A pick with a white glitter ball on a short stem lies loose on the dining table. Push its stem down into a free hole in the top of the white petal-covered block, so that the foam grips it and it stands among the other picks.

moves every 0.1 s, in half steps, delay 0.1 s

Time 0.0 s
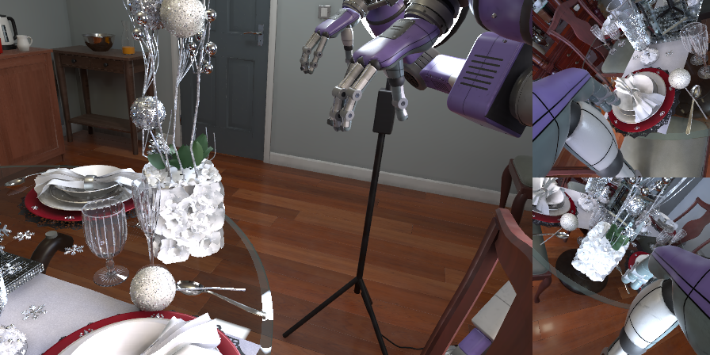C523 R543537513500600500408500460096t515488623i521606624m504606625r487607622e612540548 L541537401500600500592500540096t515512623i521394624m504394625r487393622e604504348

hold
R499514484498500506500 L507494490
R498534462495500514500 L519486475
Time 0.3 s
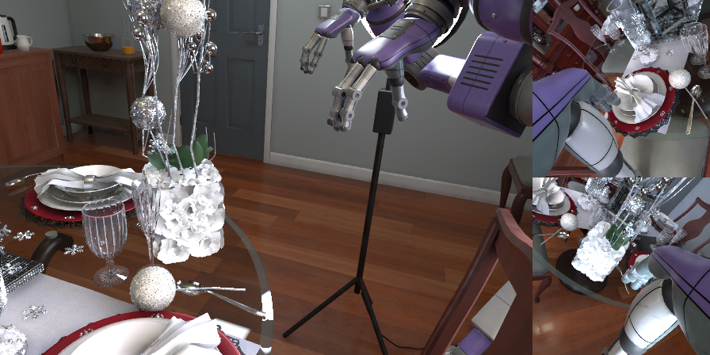C523 R543537513499600500408499460096t515488623i521606624m504606625r487607622e612540548 L541537401500600500592500540096t515512623i521394624m504394625r487393622e604504348

R497550440489502523500 L528480463
R494562426483504529500 L532478458
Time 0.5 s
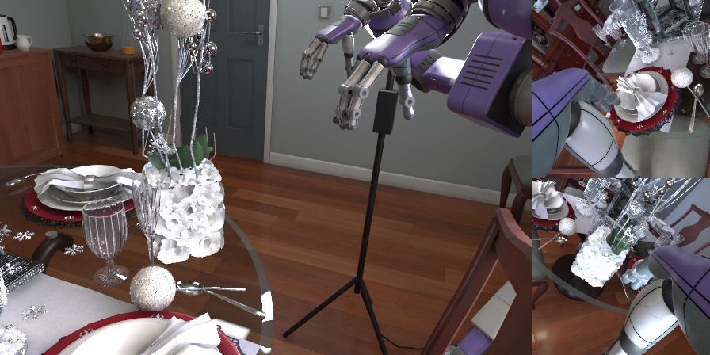C523 R542540510495600499408495460096t515488623i521606624m504606625r487607622e615542549 L543535399500600500592500540096t515512623i521394624m504394625r487393622e606503346

R478566427480504531500 L528480463
R459562436478506533500 L523484471
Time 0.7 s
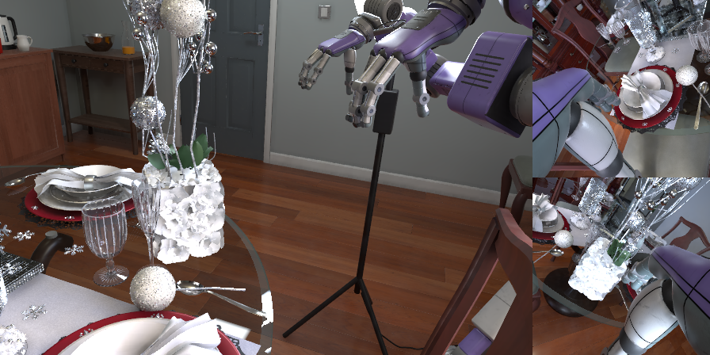C523 R541547502485599494409484462096t515488623i521606624m504606625r487607622e621545549 L546533394500600500592500540096t515512623i521394624m504394625r487393622e609503342

R443560445478506531500 L513490481
R435560449479508525500 L504496492
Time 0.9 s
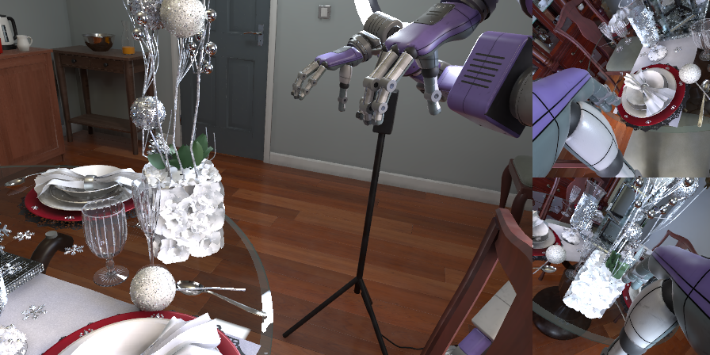C523 R535555493471595485411468467096t515488623i521606624m504606625r487607622e625548549 L549531390500600500592500540096t515512623i521394624m504394625r487393622e611502339

R435564447481508519500 L500498498
R439568439481508517500
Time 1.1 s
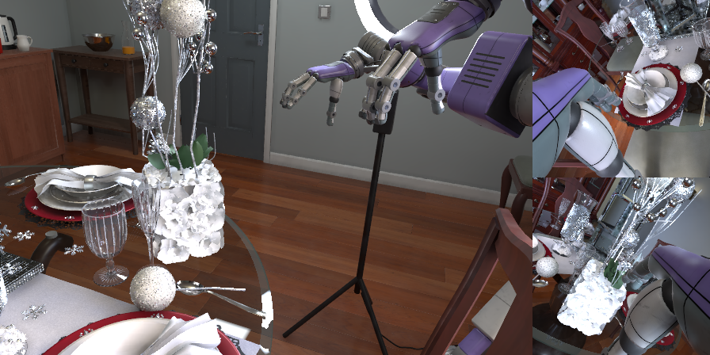C523 R528561488463591480413459472096t515488623i521606624m504606625r487607622e624550548 L549531390500600500592500540096t515512623i521394624m504394625r487393622e612502338

R448568429481510513500
R458566422480510509500
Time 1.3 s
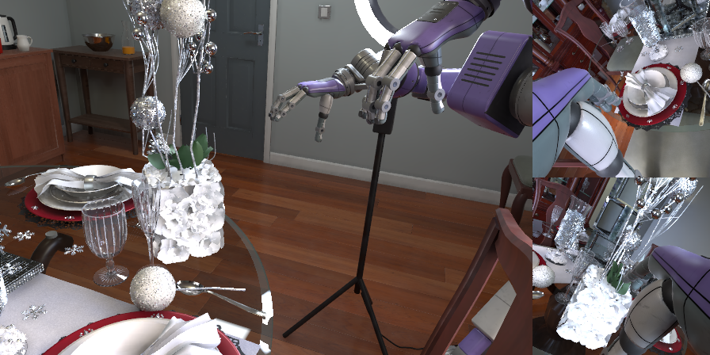C523 R522568481458587475415453477096t515488623i521606624m504606625r487607622e620550548 L549531390500600500592500540096t515512623i521394624m504394625r487393622e612502338

R468562416480510505500
R477558411480512501500e407474479
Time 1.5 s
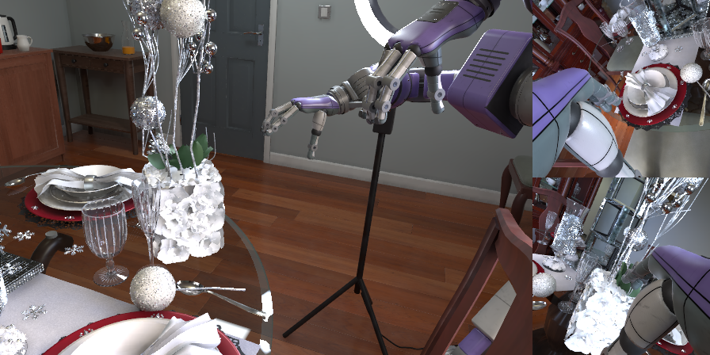C523 R518574473455584470415449483096t515488623i521606624m504606625r487607622e613551547 L549531390500600500592500540096t515512623i521394624m504394625r487393622e612502338

R485552405480516497500
R491542408480518493500
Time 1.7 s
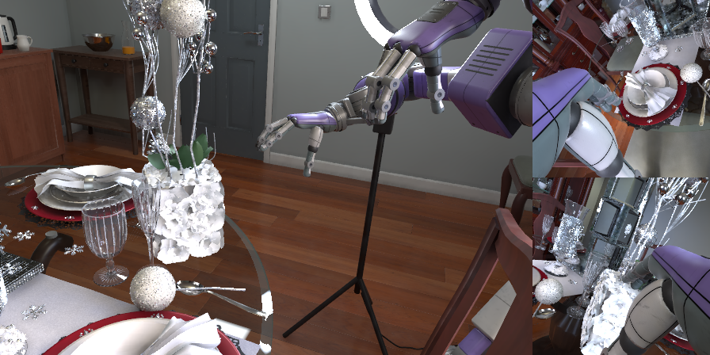C523 R516580463454582466414449491096t515488623i521606624m504606625r487607622e603549545 L549531390500600500592500540096t515512623i521394624m504394625r487393622e612502338

R494530414478522491500e360386419 Le500500500
R494526420475524485500
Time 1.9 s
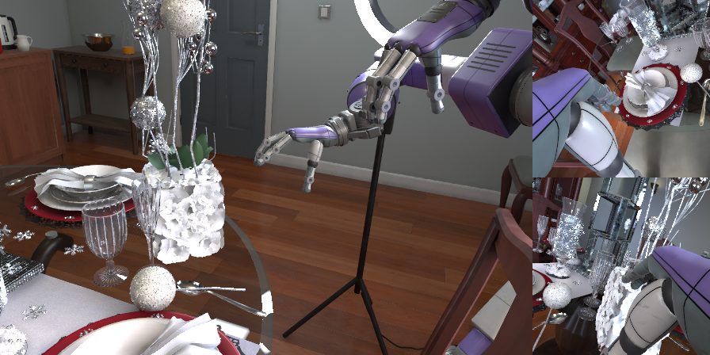C523 R515584453454581464413451500096t515488623i521606624m504606625r487607622e589538540 L549531390500600500592500540096t515512623i521394624m504394625r487393622e612502338

R484528423473524481500
R462526432477526481500
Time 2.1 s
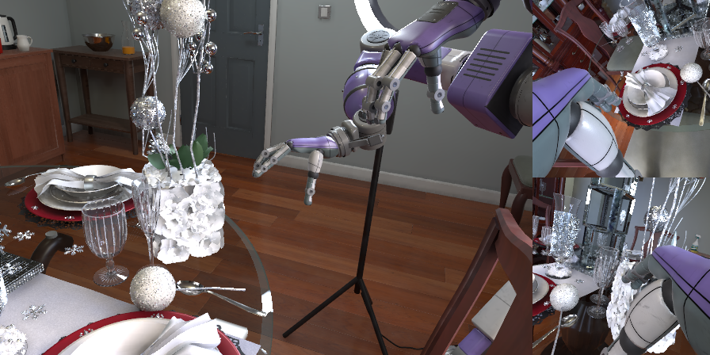C523 R515586447455580461411455510096t515488623i521606624m504606625r487607622e576529530 L549531390500600500592500540096t515512623i521394624m504394625r487393622e612502338

R449526439479526481500
R441524443479528481500
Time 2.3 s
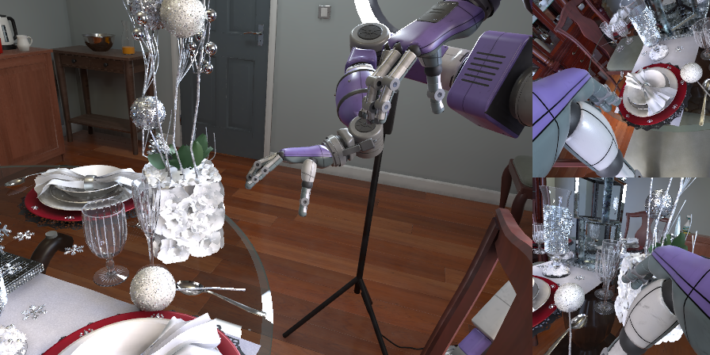C523 R511589440456580458410462521096t515488623i521606624m504606625r487607622e566525519 L549531390500600500592500540096t515512623i521394624m504394625r487393622e612502338

R437522449481530483500
R435520451481532485500
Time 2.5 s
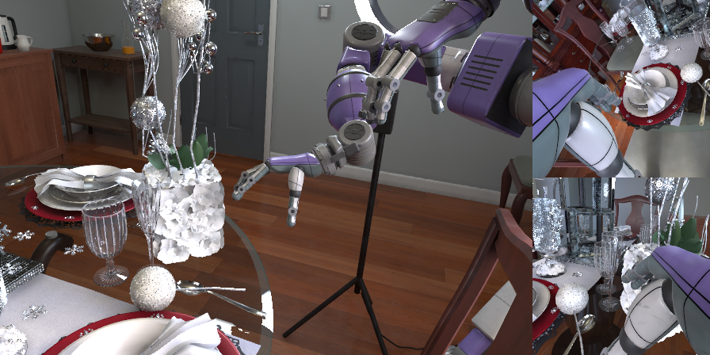C523 R503592432458579456411472536096t515488623i521606624m504606625r487607622e560525510 L549531390500600500592500540096t515512623i521394624m504394625r487393622e612502338

R436518453481532487500e468526430 Le500500500
R436516459481532487500e475532437
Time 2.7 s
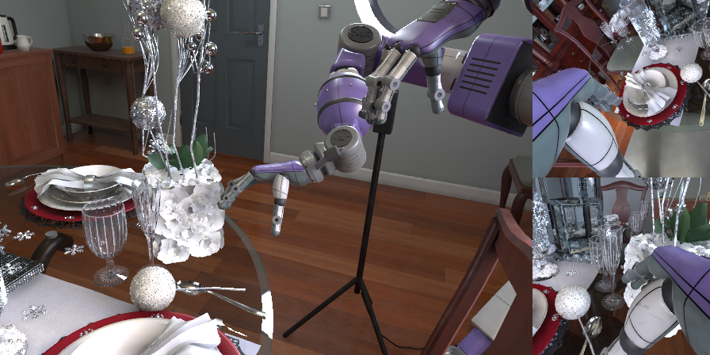C523 R498594428457579456413478545096t515488623i521606624m504606625r487607622e556525501 L549531390500600500592500540096t515512623i521394624m504394625r487393622e612502338

R434516463481532489500
R434514465482532493500
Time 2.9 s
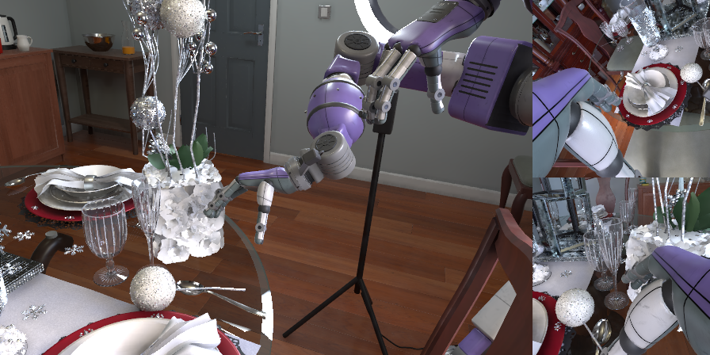C523 R490596423456578455420488559096t515488623i521606624m504606625r487607622e553529494 L549531390500600500592500540096t515512623i521394624m504394625r487393622e612502338

R436514469484532497500
R441510473484528499500
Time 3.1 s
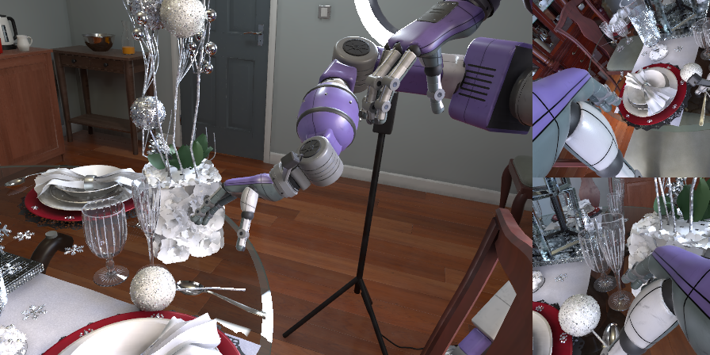C523 R484598420453576455425493566096t515488623i521606624m504606625r487607622e551531487 L549531390500600500592500540096t515512623i521394624m504394625r487393622e612502338

R449506479486524501500e496552462
R459504486488518503500e499578480
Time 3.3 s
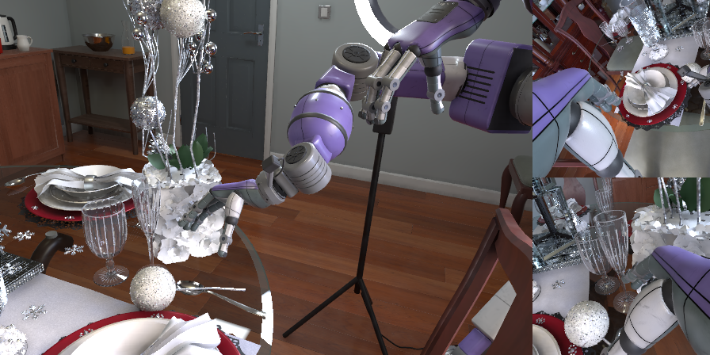C523 R476599416448573456434499575096t515488623i521606624m504606625r487607622e550534480 L549531390500600500592500540096t515512623i521394624m504394625r487393622e612502338

R476506499494512502500e504566498
R488502505496506502500e502532500 L500500500
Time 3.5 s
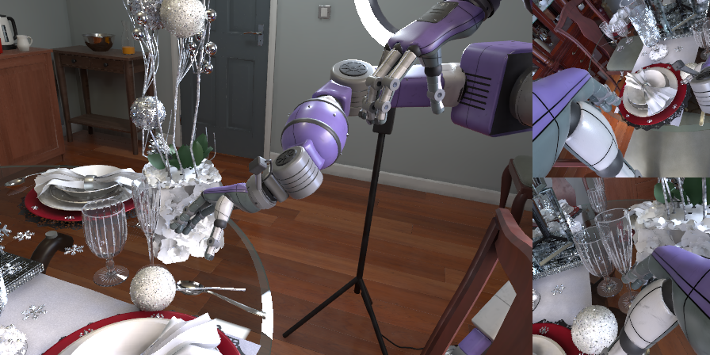C523 R473599415445572457439501579096t515488623i521606624m504606625r487607622e549542477 L549531390500600500592500540096t515512623i521394624m504394625r487393622e612502338

Re500510502
hold
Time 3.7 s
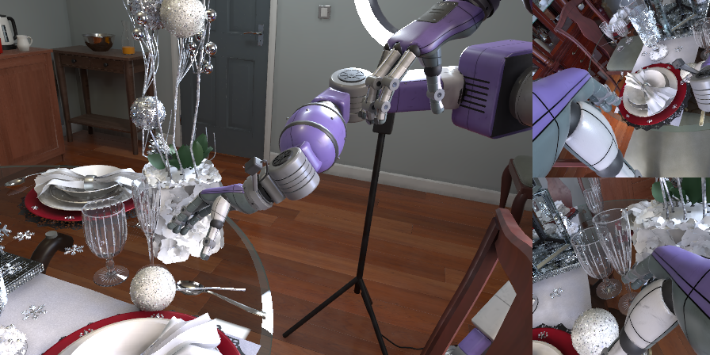C523 R472599415444571457440502580096t515488623i521606624m504606625r487607622e550546478 L549531390500600500592500540096t515512623i521394624m504394625r487393622e612502338

hold
hold
R526492505
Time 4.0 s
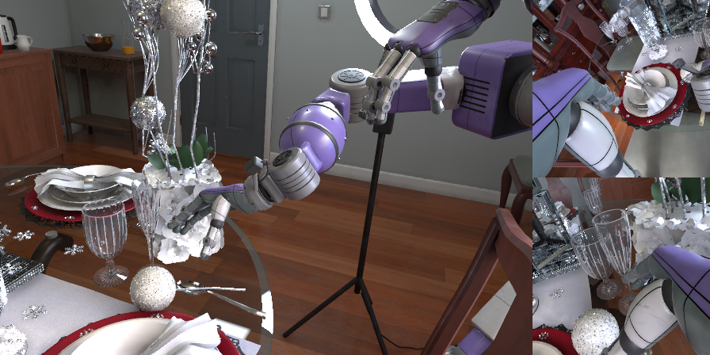C523 R472599415444571457440502580096t515488623i521606624m504606625r487607622e550546478 L549531390500600500592500540096t515512623i521394624m504394625r487393622e612502338

R555482513502500500500
R577476526
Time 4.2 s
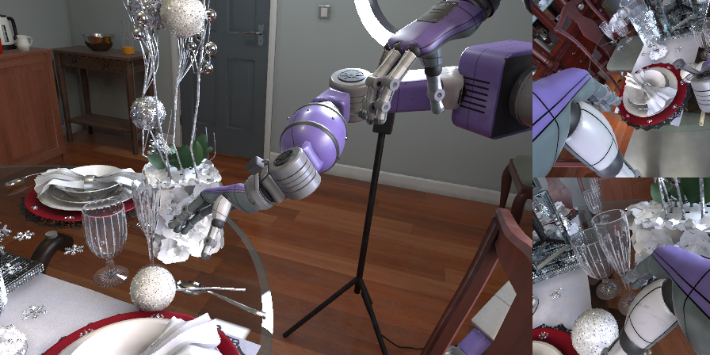C523 R474599416444571457440502580096t515488623i521606624m504606625r487607622e550545479 L549531390500600500592500540096t515512623i521394624m504394625r487393622e612502338

R588474534
R590478543e511466560
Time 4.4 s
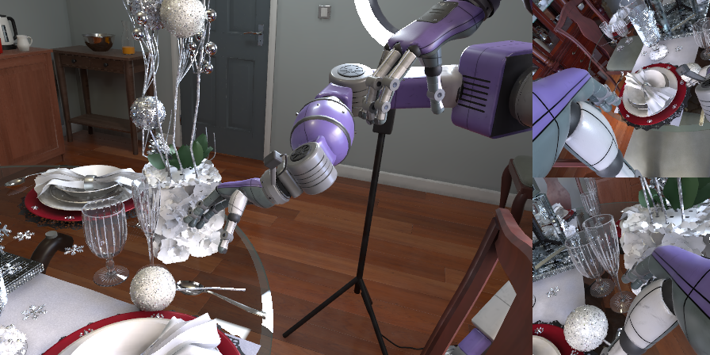C523 R481596418444571457440501580096t515488623i521606624m504606625r487607622e550543485 L549531390500600500592500540096t515512623i521394624m504394625r487393622e612502338

R587480552e515468561
R581486564502500500500e522482569
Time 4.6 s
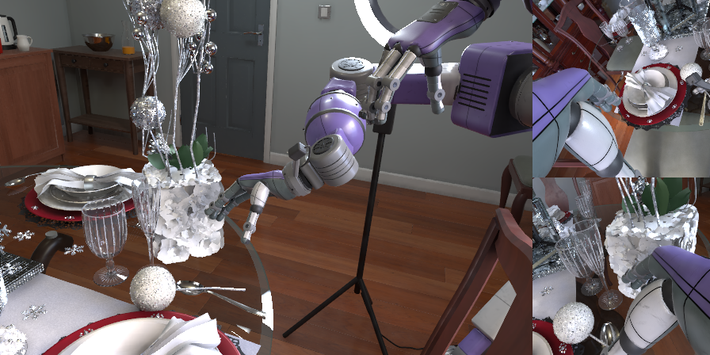C523 R491594422444571457440501580096t515488623i521606624m504606625r487607622e552540491 L549531390500600500592500540096t515512623i521394624m504394625r487393622e612502338

R572494572504498502500
R560500583504496502500e536486582
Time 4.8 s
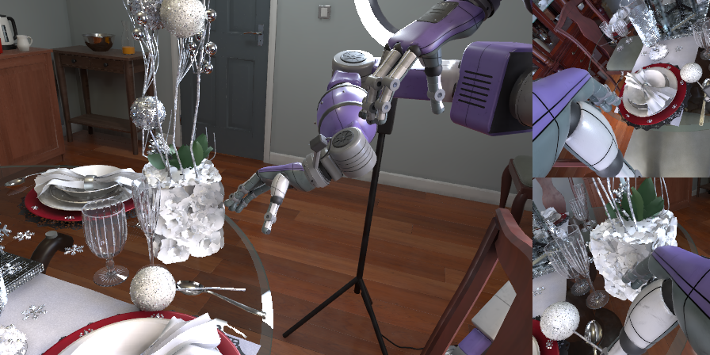C523 R498593427444571457440501580096t515488623i521606624m504606625r487607622e554538498 L549531390500600500592500540096t515512623i521394624m504394625r487393622e612502338

R547504590504496502500e544486586
R533510598504496502500
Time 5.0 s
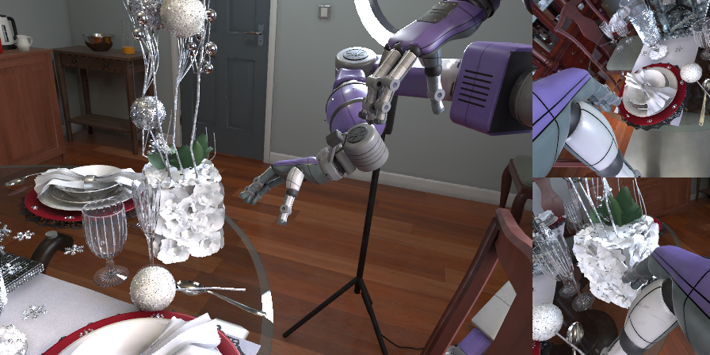C523 R506592437444571458439498579096t515488623i521606624m504606625r487607622e557537507 L549531390500600500592500540096t515512623i521394624m504394625r487393622e612502338

R519516599504498502500
R507518602504498502500e568498585
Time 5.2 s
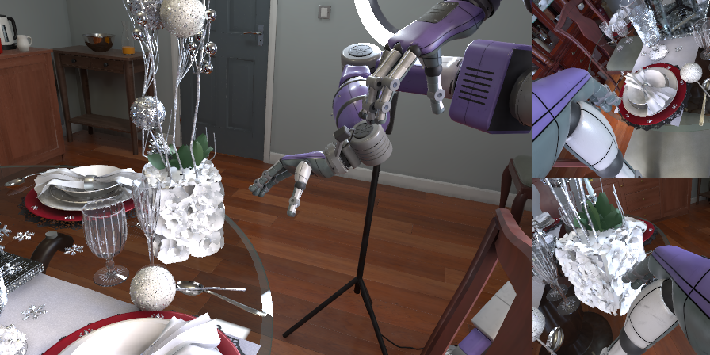C523 R510593447444571458438497578096t515488623i521606624m504606625r487607622e563537516 L549531390500600500592500540096t515512623i521394624m504394625r487393622e612502338

R499520602504498502500
R491520597
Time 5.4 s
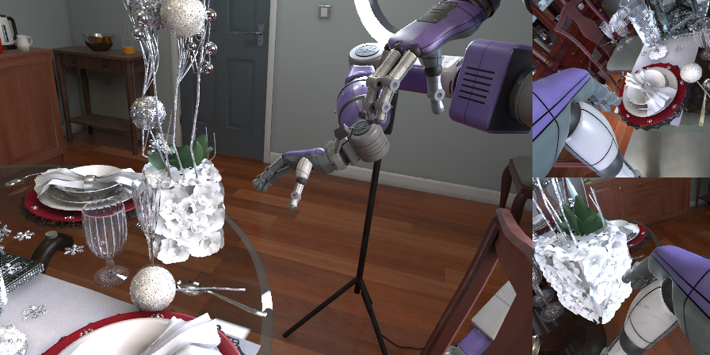C523 R511595458443571459437495578096t515488623i521606624m504606625r487607622e570537525 L549531390500600500592500540096t515512623i521394624m504394625r487393622e612502338

R487522589
R486518579
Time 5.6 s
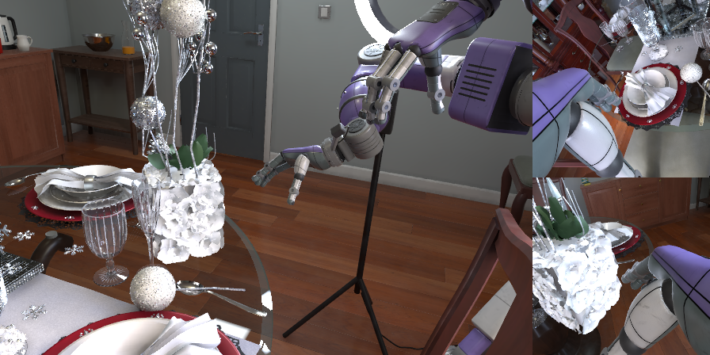C523 R510597468443571459437494577096t515488623i521606624m504606625r487607622e578538532 L549531390500600500592500540096t515512623i521394624m504394625r487393622e612502338

R487514563
R492508536
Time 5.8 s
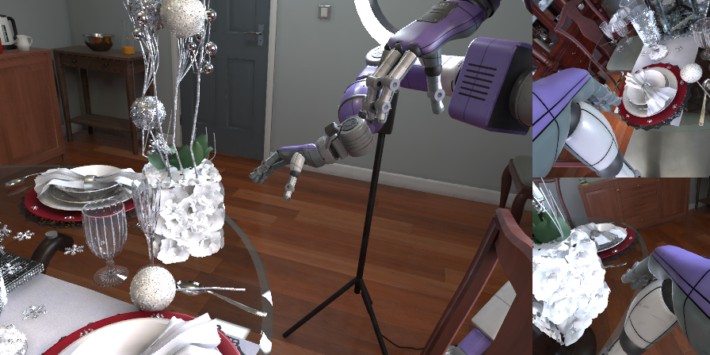C523 R509599476443572459437494577096t515488623i521606624m504606625r487607622e585539537 L549531390500600500592500540096t515512623i521394624m504394625r487393622e612502338

R497504514
hold
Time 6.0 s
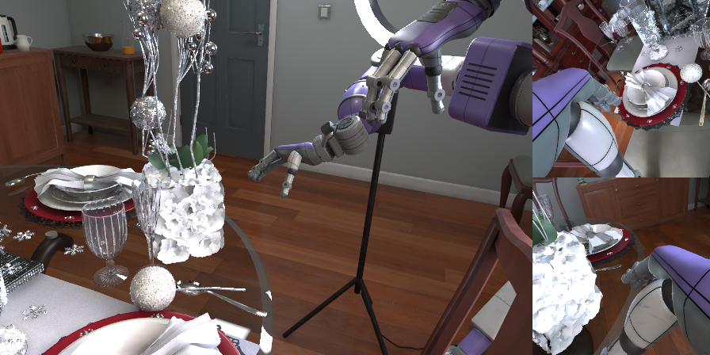C523 R508600480443572459437494577096t515488623i521606624m504606625r487607622e588540539 L549531390500600500592500540096t515512623i521394624m504394625r487393622e612502338

hold
hold
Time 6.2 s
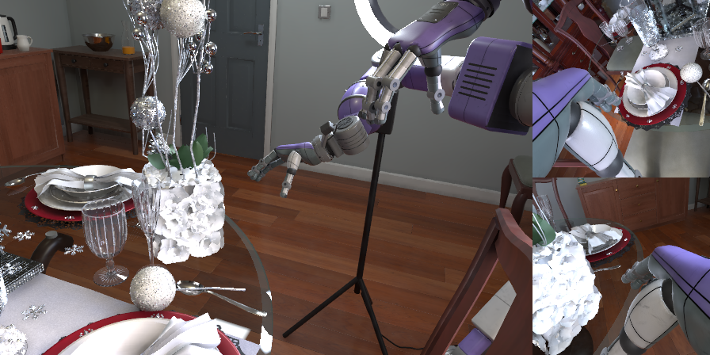C523 R508600481443572459437494577096t515488623i521606624m504606625r487607622e588540539 L549531390500600500592500540096t515512623i521394624m504394625r487393622e612502338

R500500502
R500498508502502502500
R501494518504504504500
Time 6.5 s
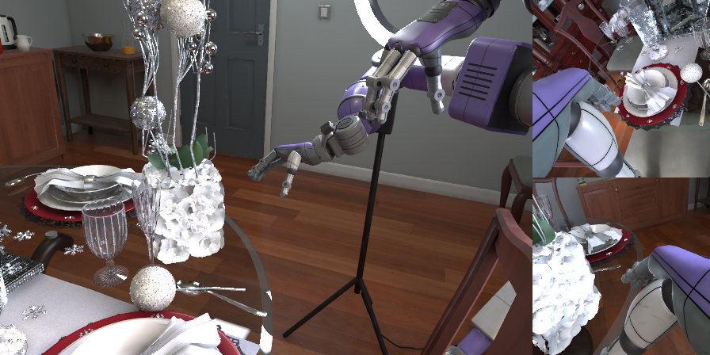C523 R508600481443572459437494577096t515488623i521606624m504606625r487607622e588540539 L549531390500600500592500540096t515512623i521394624m504394625r487393622e612502338

R501492528506506504500
R504490538508508504500
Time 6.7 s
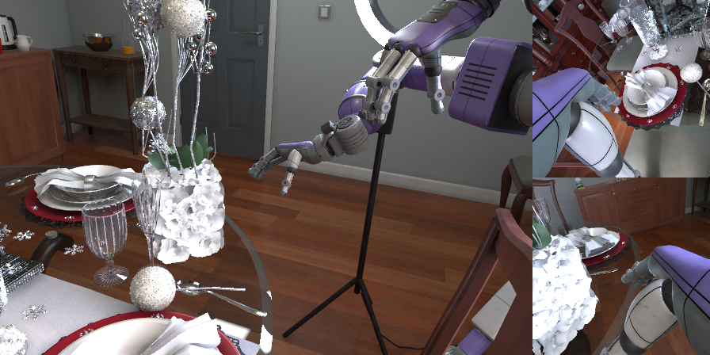C523 R508600484441571462439492578096t515488623i521606624m504606625r487607622e589540539 L549531390500600500592500540096t515512623i521394624m504394625r487393622e612502338

R506488542508510504500
R510490546508512504500e533514512
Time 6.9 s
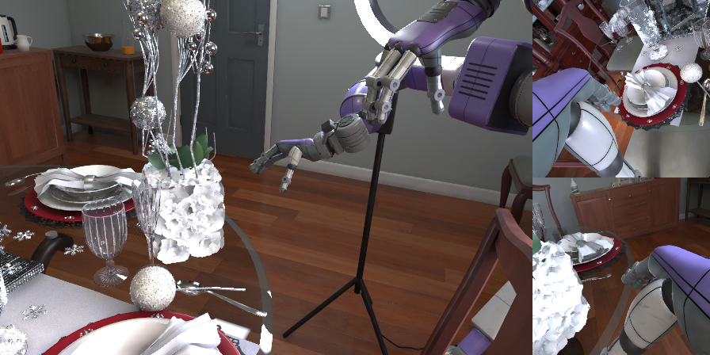C523 R508599488439572466441488580096t515488623i521606624m504606625r487607622e591540541 L549531390500600500592500540096t515512623i521394624m504394625r487393622e612502338

R514494545508514504500e537528514 Le500502498
R518500541506514502500e539538512
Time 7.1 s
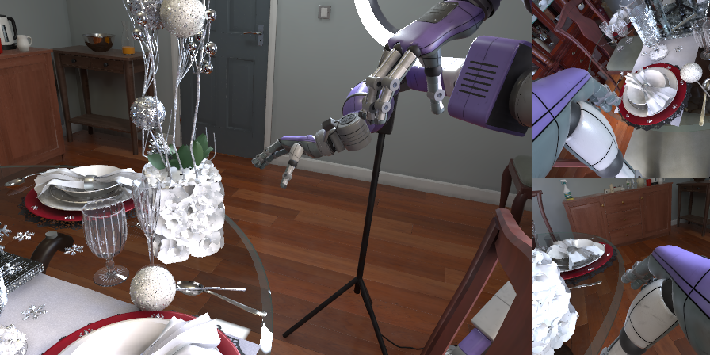C523 R509598492438572469444486582096t515488623i521606624m504606625r487607622e594541542 L549531390500600500592500540096t515512623i521394624m504394625r487393622e612502338

R520504533504514502500e536544508
R523512523504514498500e534556504
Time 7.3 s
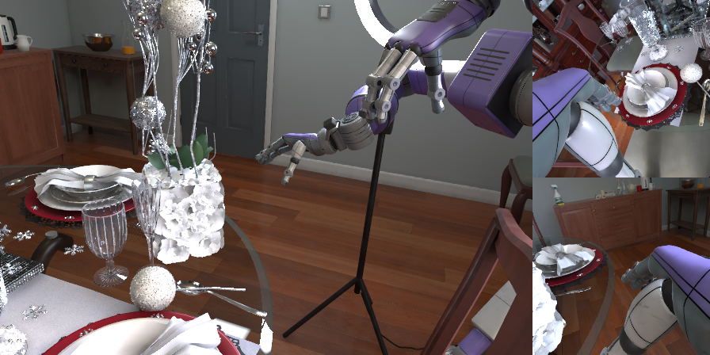C523 R511598497435572475449483585096t515488623i521606624m504606625r487607622e598545544 L549531390500600500592500540096t515512623i521394624m504394625r487393622e612502338

R522514509502510498500e528560497
R522518493498508498500e524566491
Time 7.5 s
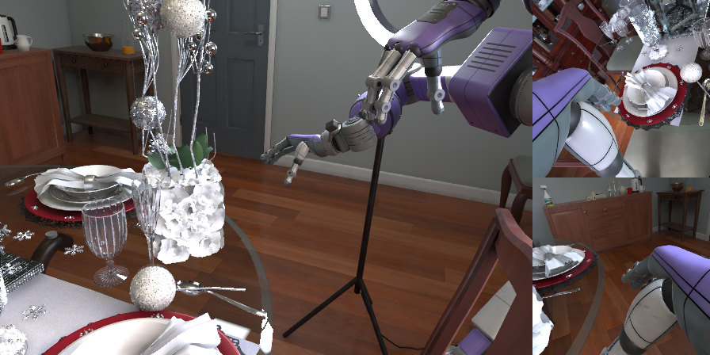C523 R514599500435573479453483587096t515488623i521606624m504606625r487607622e602551544 L549531390500600500592500540096t515512623i521394624m504394625r487393622e612502338

R521520475496506496500e515570483
R518520457496502496500e507574476
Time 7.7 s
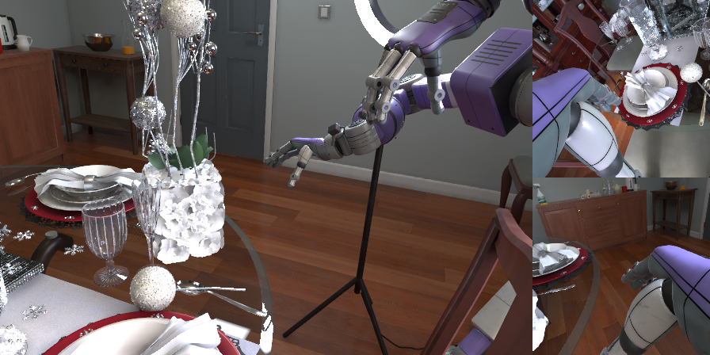C523 R516601498435573481456484588096t515488623i521606624m504606625r487607622e605558543 L549531390500600500592500540096t515512623i521394624m504394625r487393622e612503338

R513518441494498496500e498576468
R510512427492494496500e490572460
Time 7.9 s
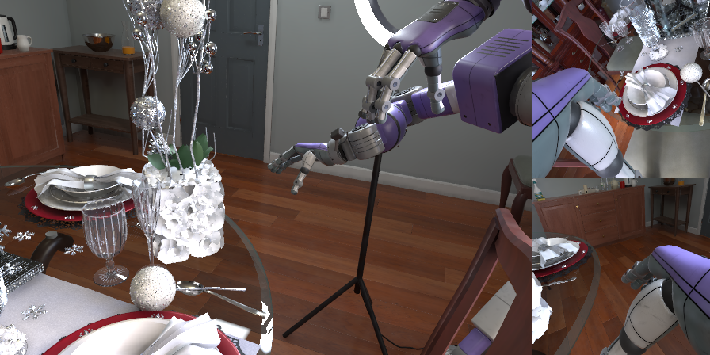C523 R518603495436574480456485589096t515488623i521606624m504606625r487607622e606565541 L549531390500600500592500540096t515512623i521394624m504394625r487393622e612502338

R508506415492492496500e480566455
R507500410492488498500e475560449
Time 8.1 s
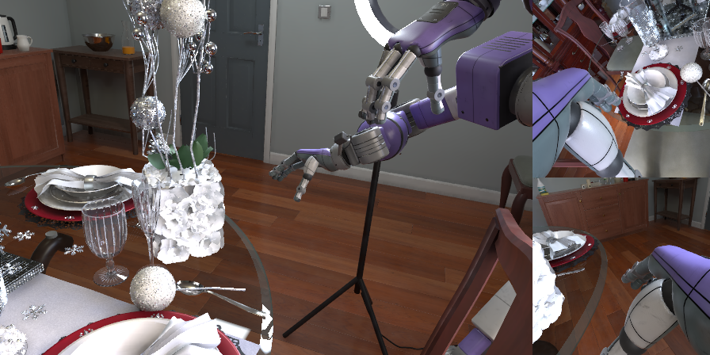C523 R519604485437574476454489588096t515488623i521606624m504606625r487607622e605573537 L549531390500600500592500540096t515512623i521394624m504394625r487393622e612503338

R505492408494486498500e469552449
R505484408494484500500e467544448
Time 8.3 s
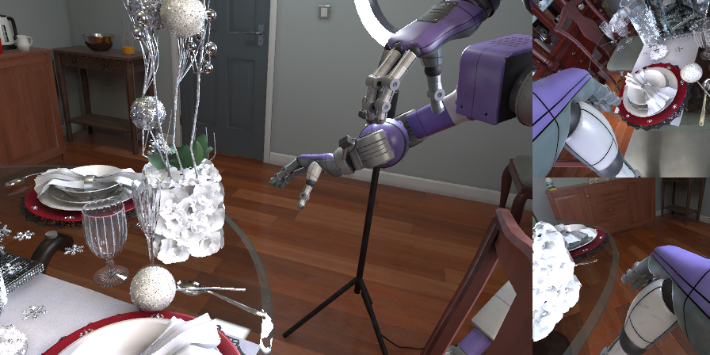C523 R520604478439574473451491587096t515488623i521606624m504606625r487607622e602580531 L549531390500600500592500540096t515512623i521394624m504394625r487393622e612502338

R504480412494484500500e465534450
R506478420496486502500e468526454
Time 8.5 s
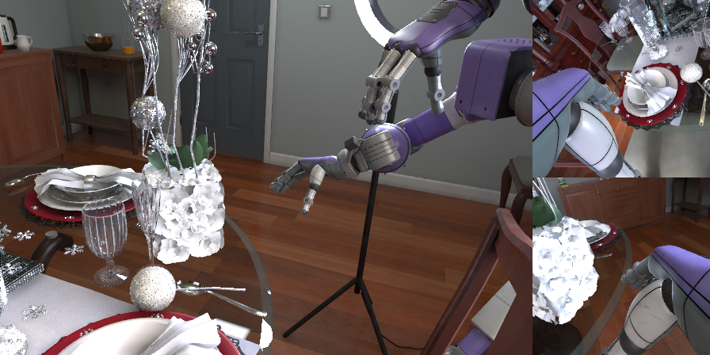C523 R520602465441573467445493583096t515488623i521606624m504606625r487607622e598585526 L549531390500600500592500540096t515512623i521394624m504394625r487393622e612503338

R505478432496488502500e472520459
R505480444498488502500e476514467
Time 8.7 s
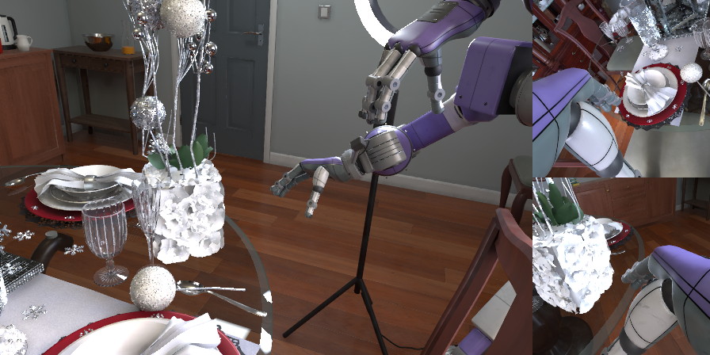C523 R521600457442573464441493581096t515488623i521606624m504606625r487607622e595588521 L549531390500600500592500540096t515512623i521394624m504394625r487393622e612502338

R504484460498490502500e483510477
R503490474e489506487
